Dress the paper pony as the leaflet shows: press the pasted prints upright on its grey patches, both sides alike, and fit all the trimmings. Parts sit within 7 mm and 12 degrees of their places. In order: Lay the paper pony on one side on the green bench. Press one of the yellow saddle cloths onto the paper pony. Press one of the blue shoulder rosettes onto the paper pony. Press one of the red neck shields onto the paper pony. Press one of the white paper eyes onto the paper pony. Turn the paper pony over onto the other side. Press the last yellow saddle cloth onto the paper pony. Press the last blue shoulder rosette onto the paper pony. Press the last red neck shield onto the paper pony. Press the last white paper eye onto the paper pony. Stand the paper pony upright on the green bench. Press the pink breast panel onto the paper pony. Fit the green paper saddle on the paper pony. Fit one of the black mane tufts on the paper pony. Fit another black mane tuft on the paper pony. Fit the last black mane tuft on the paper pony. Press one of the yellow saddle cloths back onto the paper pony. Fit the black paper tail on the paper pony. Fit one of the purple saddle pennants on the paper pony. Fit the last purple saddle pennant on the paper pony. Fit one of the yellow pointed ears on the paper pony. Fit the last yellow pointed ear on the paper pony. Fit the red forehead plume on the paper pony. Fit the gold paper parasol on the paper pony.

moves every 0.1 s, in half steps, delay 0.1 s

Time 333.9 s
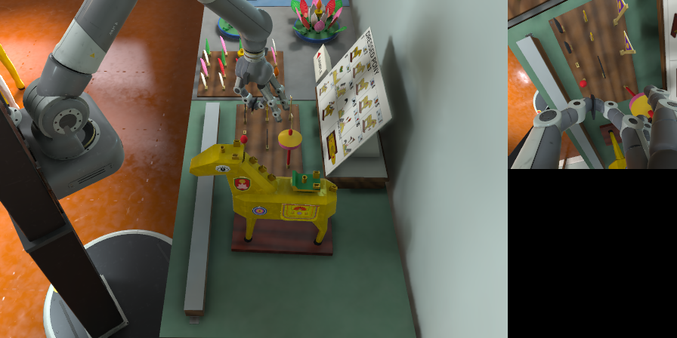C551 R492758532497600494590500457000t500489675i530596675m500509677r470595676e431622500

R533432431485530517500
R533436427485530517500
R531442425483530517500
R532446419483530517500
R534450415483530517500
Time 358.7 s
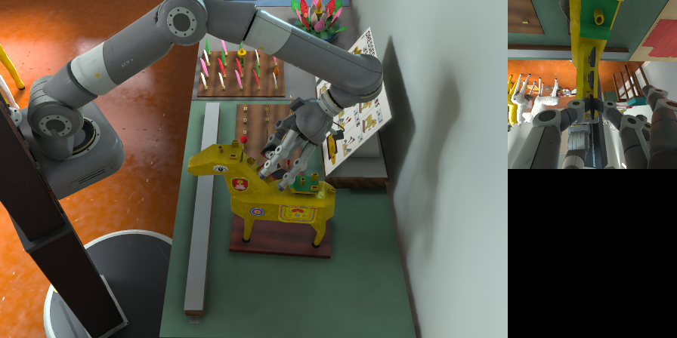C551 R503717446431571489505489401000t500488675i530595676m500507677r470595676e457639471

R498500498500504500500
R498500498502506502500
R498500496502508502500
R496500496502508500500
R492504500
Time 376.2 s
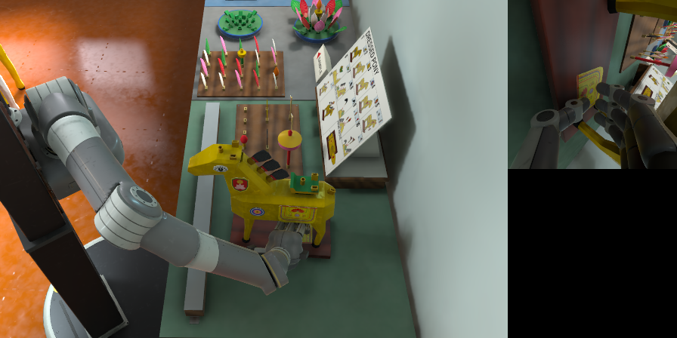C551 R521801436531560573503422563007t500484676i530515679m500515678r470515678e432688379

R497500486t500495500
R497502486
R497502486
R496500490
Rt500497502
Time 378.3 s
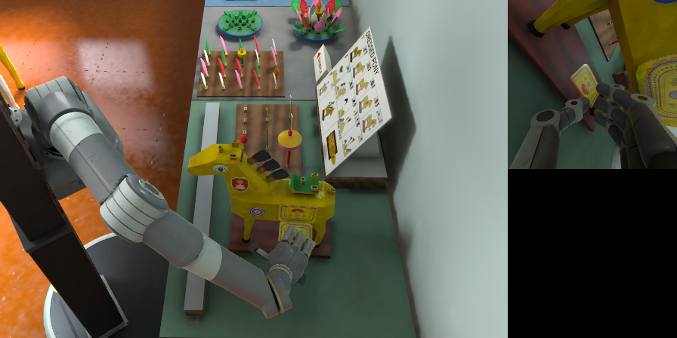C551 R519795426526554580555423534008t500484676i530515679m500515678r470515678e435685382

R496494494517518529500
R496496496517516529500
R498500502517516529500
R498502506515516529500
R498502508515518527500
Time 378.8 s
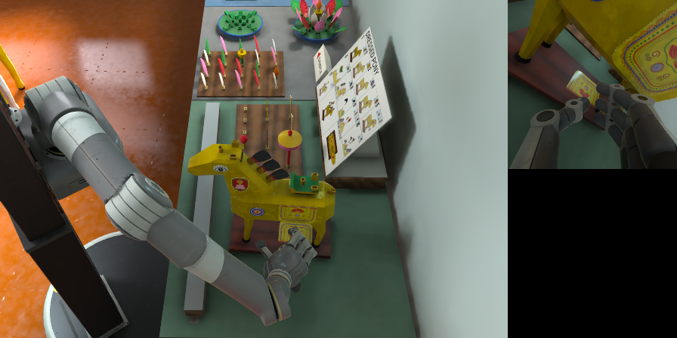C551 R518794425525548584578438512008t500484676i530515679m500515678r470515678e437686383

R498504506515518529500
R498502508517516529500
R500502508517516527500
R498504508517518529500
R498502506517518529500
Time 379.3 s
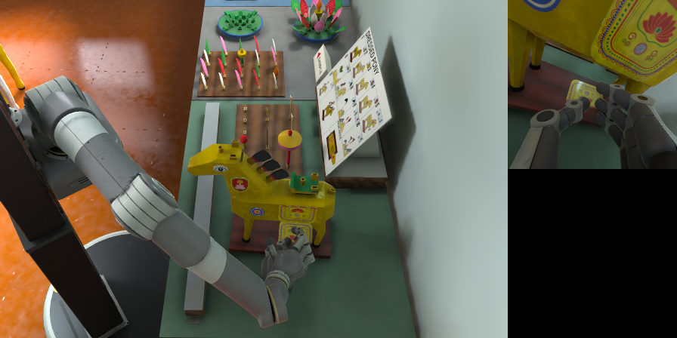C551 R518794427527543586592462490008t500484676i530515679m500515678r470515678e439688385

R498502506515516529500
R498502506515516527500
R498502508515516527500
R497504516513514523500
R500506534509510516500
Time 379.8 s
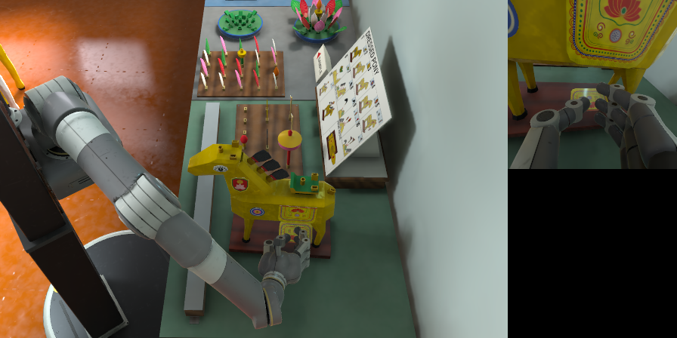C551 R517795428530537588595491471008t500484676i530515679m500515678r470515678e440689386

R504506546506506510500
R506504548
R504506538
R501510524
R499510512
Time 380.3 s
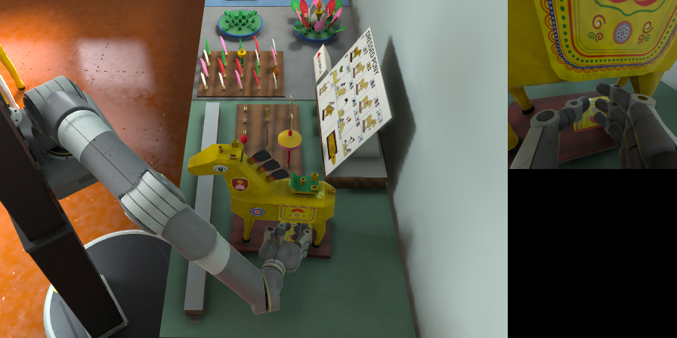C551 R518796439531536588594500466008t500484676i530515679m500515678r470515678e443689388

hold
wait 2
R500500500
R500502500
hold
hold
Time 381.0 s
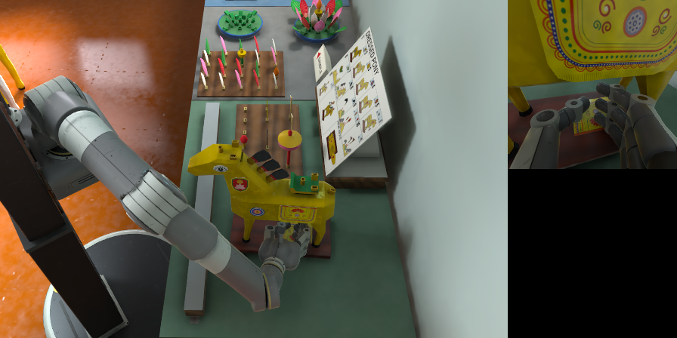C551 R518798441531536588594500466008t500484676i530515679m500515678r470515678e443690388

hold
R500502500
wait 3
R500502500
hold
R500502502
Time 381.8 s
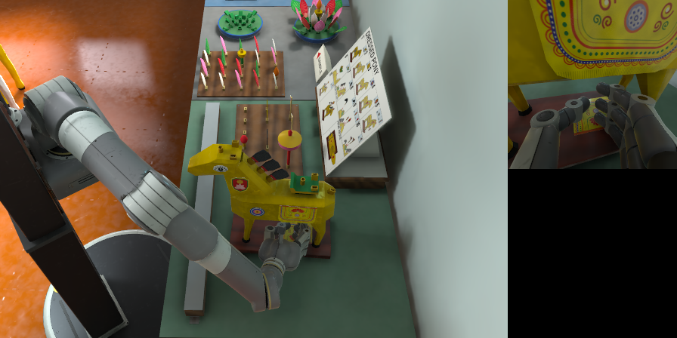C551 R518798441531536588594500466008t500484676i530515679m500515678r470515678e443691388

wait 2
Rr500500501
hold
R498502498506500498500
R498502498512500497500
R498504496514500495500
R500504496514500495500r500500499
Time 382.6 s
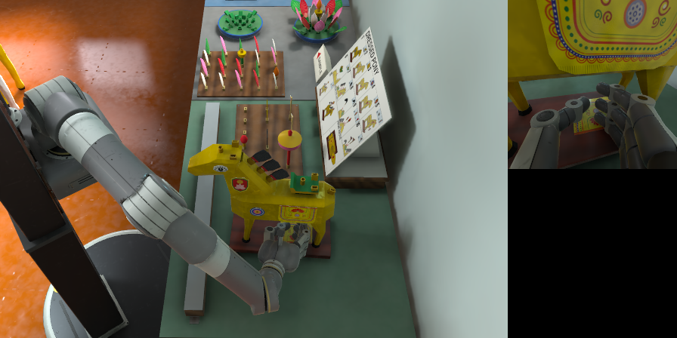C551 R518798440532532589594500466008t500484676i530515679m500515678r470515679e442694388

R498502496512500495500
R498502498510500496500r500501499
R498502498508500498500r500501499
hold
Rr500500501
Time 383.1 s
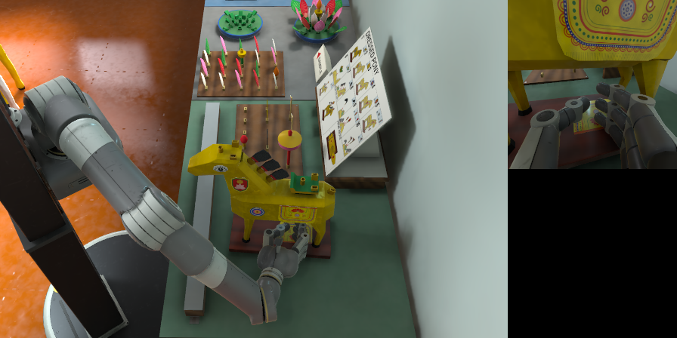C551 R517799439533521592594500467008t500484676i530515679m500515678r470515677e440703387

hold
Rr500499502
hold
Rr500498501
R500500498r500499500
R500500496r500499499
R498500492r500501498
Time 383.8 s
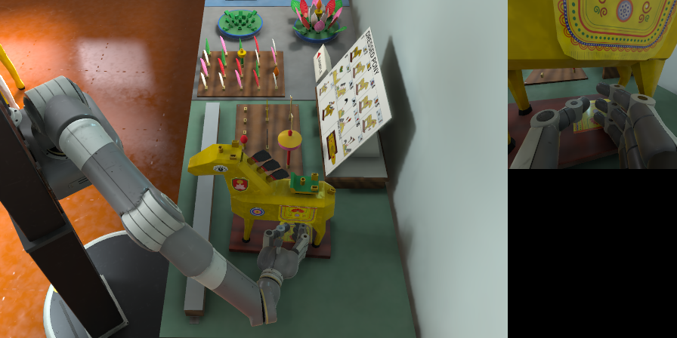C551 R518799439533521592594500466008t500484676i530515679m500515678r470514679e440703387

R496500490r500504499
R497500488r500505499
R498500490
Rr500502500
R500500498r500499501
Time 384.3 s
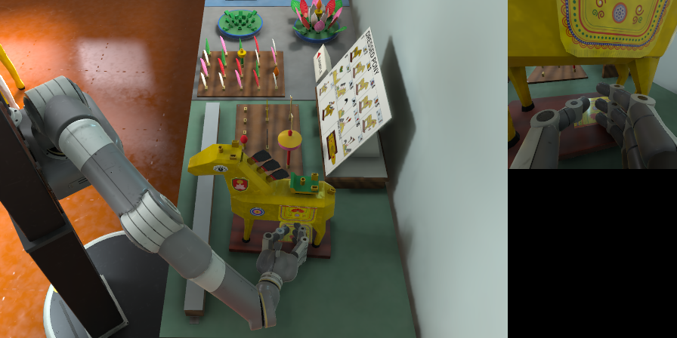C551 R517799436533521592594500467008t500484676i530515679m500515678r470517677e440703386

Rr500495501
hold
Rr500494501
Rr500494500
R500498506r500496499
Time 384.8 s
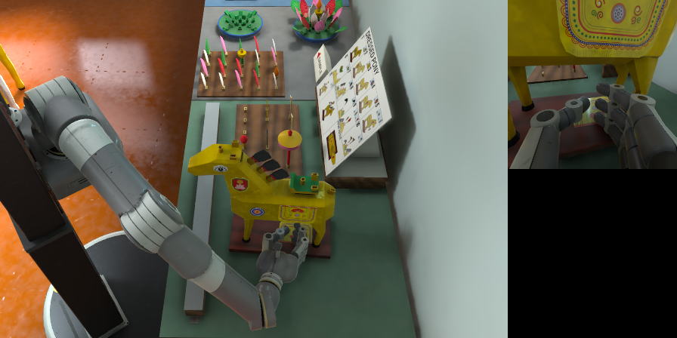C551 R517799436533521592594500466008t500484676i530515679m500515678r470513679e440703386

R503496512r500499498
R505498516r500505499
R503500516r500505499
R500504510r500503500
R500508504
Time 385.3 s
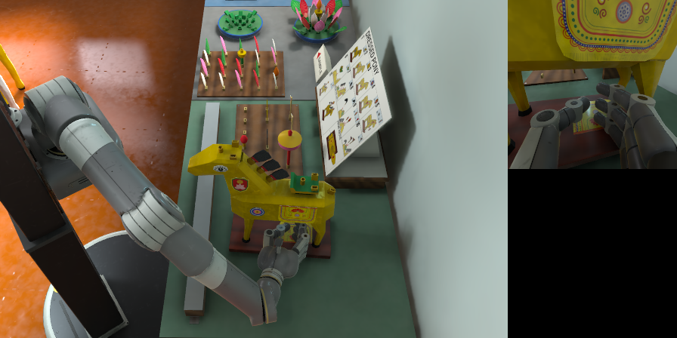C551 R518799439533521592594500467008t500484676i530515679m500515678r470514677e440703387

Rr500500501
Rr500500502
hold
Rr500501502
Rr500502501
Rr500503501
Rr500504500
R498504500r500505500
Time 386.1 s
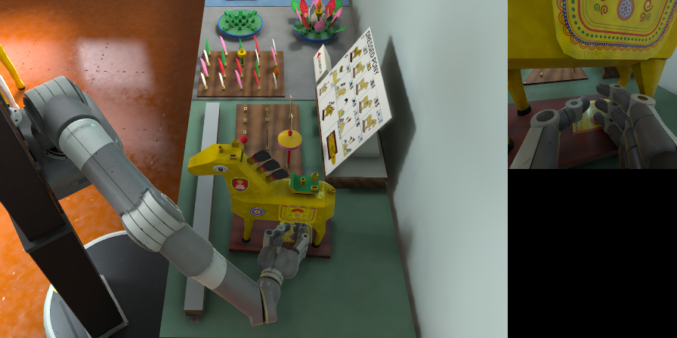C551 R518799439533521592594500466008t500484676i530515679m500515678r470514678e440703387

R498504496r500506500
R498504492
R499504488
R497504484r500503502
R497504484r500500502
R497504488498502500500r500496501
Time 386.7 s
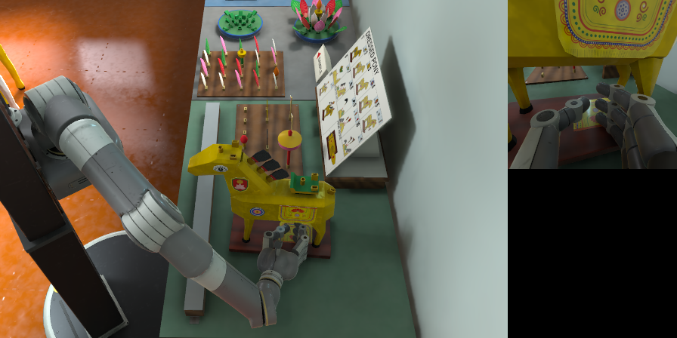C551 R517799438533520592594500467008t500484676i530515679m500515678r470518678e440704386

Rr500493500
Rr500492498
Rr500491496
Rr500494497
R498504500502500502500r500498498
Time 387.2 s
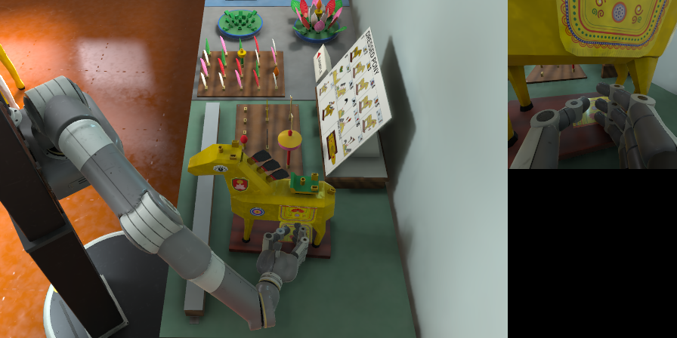C551 R517799436534520592594499466008t500484676i530515679m500515678r470514679e439704386

R500500504504500500500r500500498
R500498508506500498500r500503499
R499496512506500498500r500504499
R501498514r500505501
R503500514502500500500r500503501
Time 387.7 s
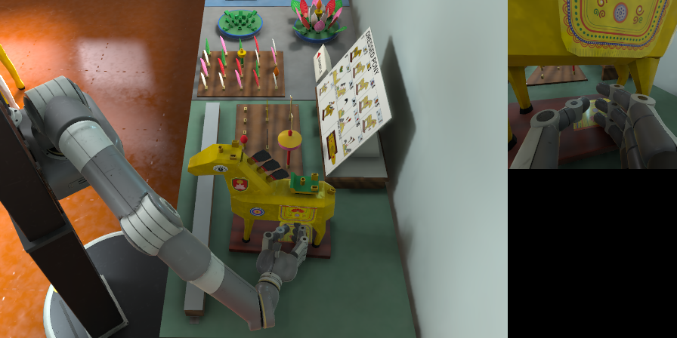C551 R517799438534517593594500466008t500484676i530515679m500515678r470515677e439706386

R501506512r500499501
R500510506
R500512502r500495501
R498514502r500494501
R498516502
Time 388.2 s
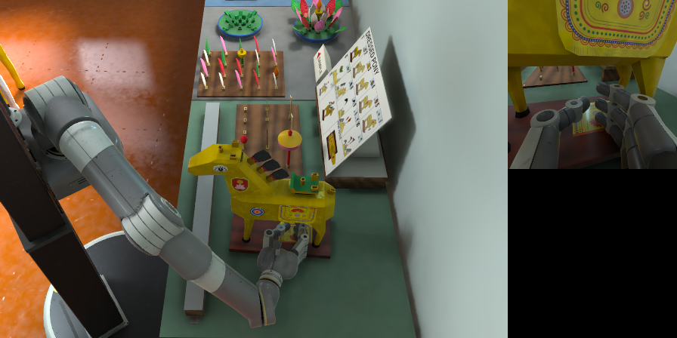C551 R518799440534515593594500466008t500484676i530515679m500515678r470516678e440707387

Rr500498500
hold
hold
R492514500
R492514494
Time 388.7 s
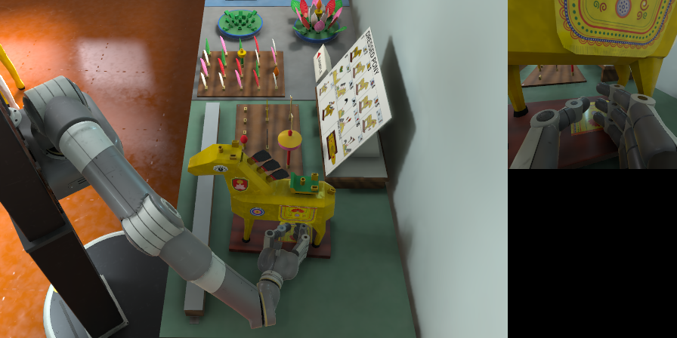C551 R518799440534515593594499465008t500484676i530515679m500515678r470513679e439708387

R492514490
R493514486
R491514480
R491514478
R493514482
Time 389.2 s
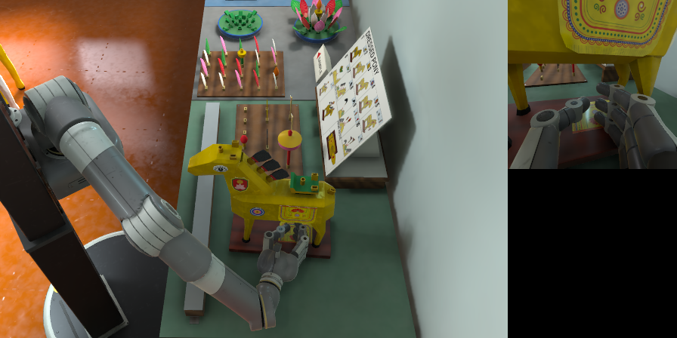C551 R518799438534514593594499466008t500484676i530515679m500515678r470515680e439709387

Rr500499499
hold
hold
R496500492
R497484488
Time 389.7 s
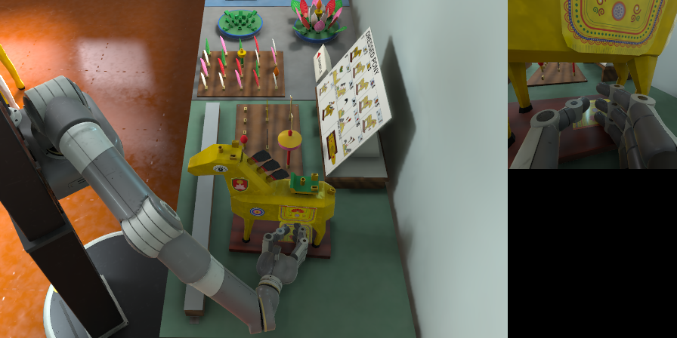C551 R517799437533514593594500466008t500484676i530515679m500515678r470515680e439710387

R498476466
R494474446
R493476428498498498500
R494480422496494494500
R494488448491490484500
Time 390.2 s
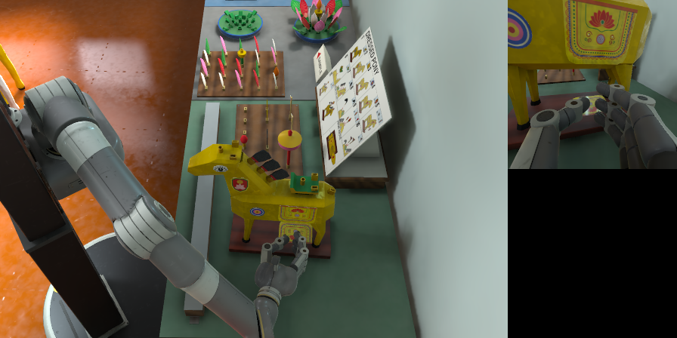C551 R516793423533516593594498467008t500484676i530515679m500515678r470514679e436705383

R495494480487484475500
R498496494485482471500
R498498496485482471500
R498498496485482471500
R498498496485482471500
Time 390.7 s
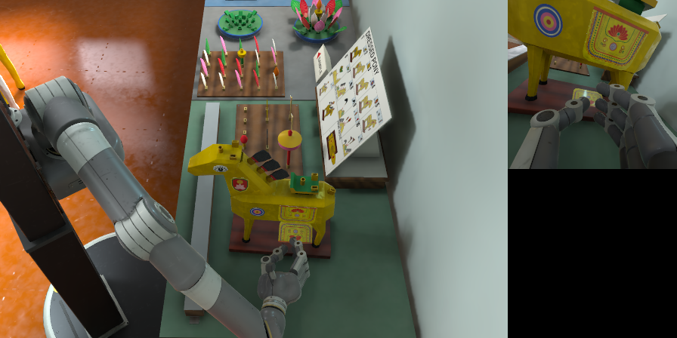C551 R515792418524521595595472483008t500484676i530515679m500515678r470514679e436707384

R498496498485482471500
R496496496485482471500
R496496496483482473500
R496496496483482473500
R498496496485482471500
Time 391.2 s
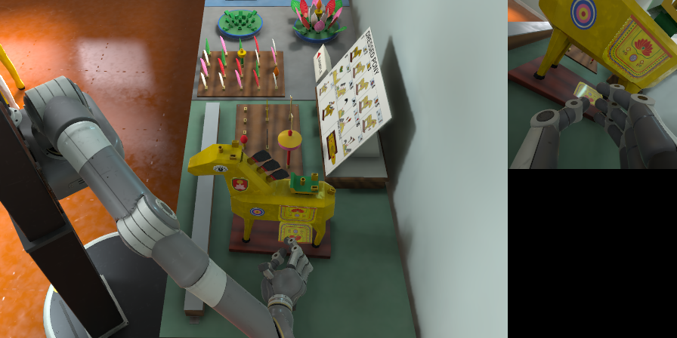C551 R514791417514530594584447504008t500484676i530515679m500515678r470514679e438705385

R496498496485482471500
R496498496485484471500
R496496496485484471500
R496496496483482473500
R498496496483482473500
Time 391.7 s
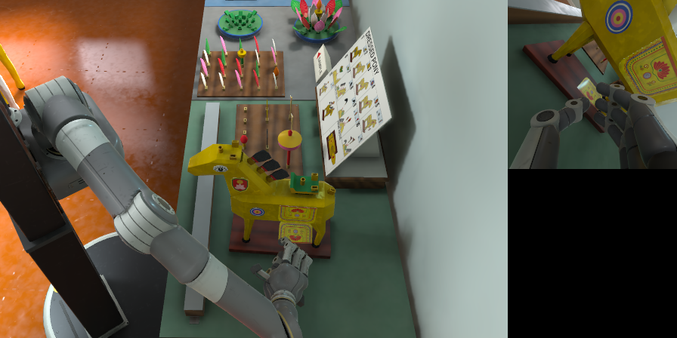C551 R513791415509540591564428525008t500484676i530515679m500515678r470514679e437700384

R496496496485482471500
R494496498485482471500
R496496498483482471500
R496496496483482473500
R496496496485484473500
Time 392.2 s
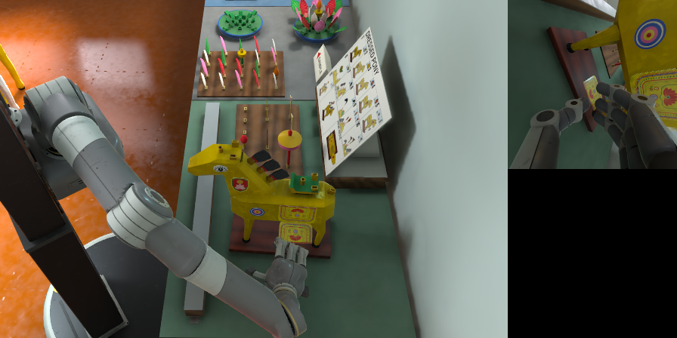C551 R512790414506551586537419546008t500484676i530515679m500515678r470514679e436693382

R496496496485484473500
R496496498487484475500
R496498498489486479500
R498498498491490484500
R498498498493494488500
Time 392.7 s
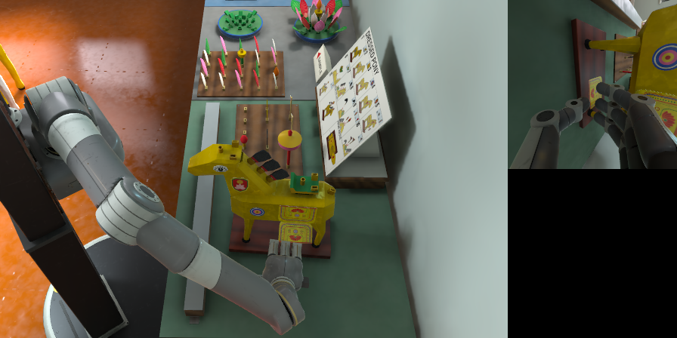C551 R511789413507560580510420559008t500484676i530515679m500515678r470514679e433686380

hold
hold
R500500500500500500500
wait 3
Rt500503500i500499500m500500501r500499501
Rt500517501i500498504m500499505r500499504
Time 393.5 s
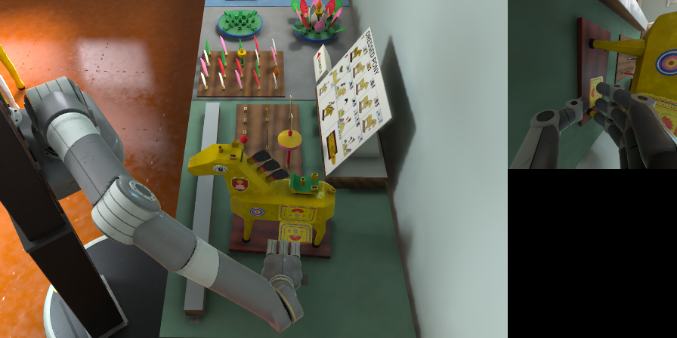C551 R510789413508561579506421561008t500484676i530515679m500515678r470514679e432684379

Rt500541495i500497508m500496507r500497506
Rt500555485i500497509m500502509r500497507
R500500500t500551479m500496505r500496505
Rt500539479i500501503m500490501r500498503
Rt500528480i500497500m500482499r500494500
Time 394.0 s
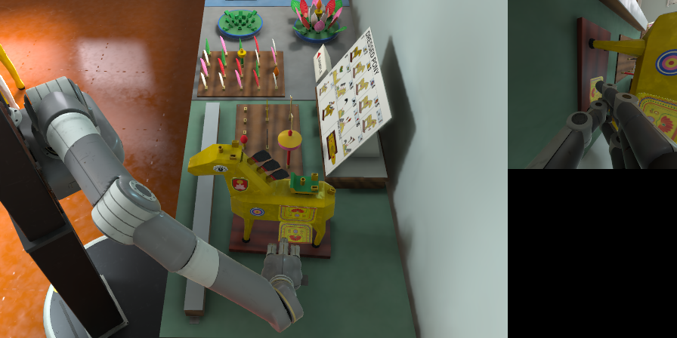C551 R510789413508561579506421561000t500522675i530514689m500536691r470513688e432684379

Rt500518486m500482500r500499501
hold
Rt500516486m500480499
Rm500485500
Rt500520483m500485499
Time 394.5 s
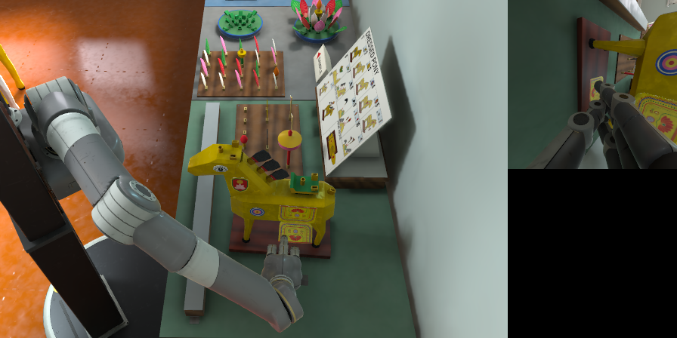C551 R510789413508561579506421561000t500521675i530512689m500539692r470511689e432684379

Rt500520483m500486500
Rt500520482
Rt500520482m500488500
Rt500521480m500489500
Rm500489500
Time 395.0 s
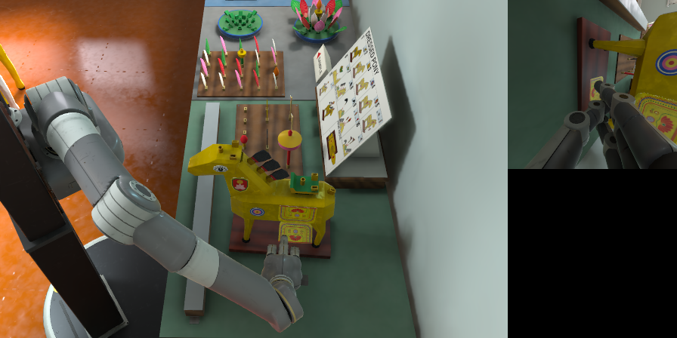C551 R510789413508561579506421561000t500522673i530512689m500540692r470511689e432684379

Rt500517484
Rt500516485m500489500
R500500500500502504500m500490499
R500500500501508512500t500515486m500490500
R500500500503516520500t500515487m500489500
R500500502503520524500m500487499
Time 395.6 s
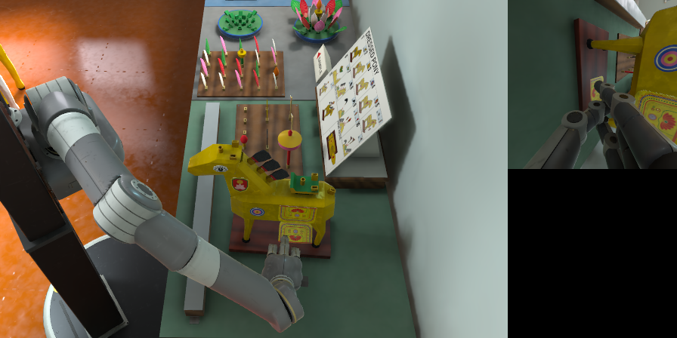C551 R510789413508561579514421560000t500524670i530512689m500542692r470511689e432684380

R500498502503522526500m500486499
R500500500503522528500t500514488
R500500500503522530500t500516488m500486498
R500500500503522530500t500513490
R500498502503522528500t500513489
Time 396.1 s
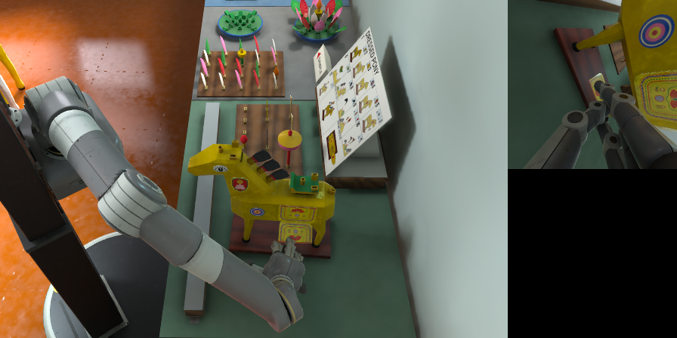C551 R511789413508561579546428552000t500526669i530512689m500540691r470511689e435681382

R500500500503522528500t500513489m500485499
R500500500503522528500t500516486m500483499
R500500502503522528500t500514488m500485499
R498500502503522528500t500513488m500483499
R498500502503522528500m500484500
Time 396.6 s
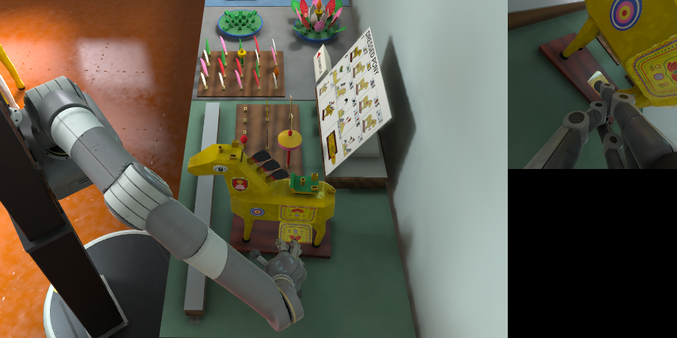C551 R511789413508562578574444537000t500527668i530512689m500541690r470511689e438679384

R500500502503522528500t500511490m500483500
R500500502503522528500t500513488m500484500
R500500502505522528500t500513488m500484499
R500500502505522528500t500512490
R500500504503522528500t500512489
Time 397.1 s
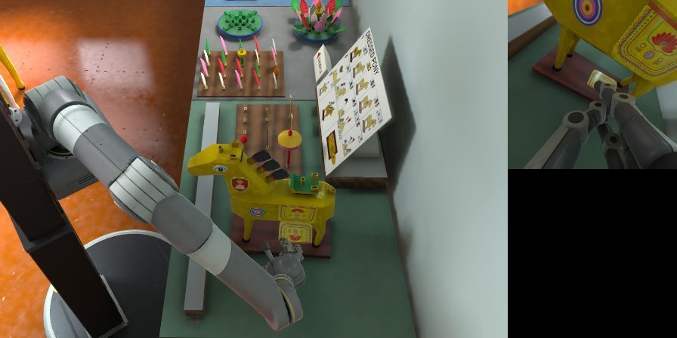C551 R510789414508561579592466518000t500526669i530512689m500541691r470511689e440678387

R500498504503522528500t500513489
R500498504503524528500t500516486m500485498
R500500502503522528500t500512491m500484498
R500500502503522528500t500514489m500483498
R500500504505522528500t500512490m500484499
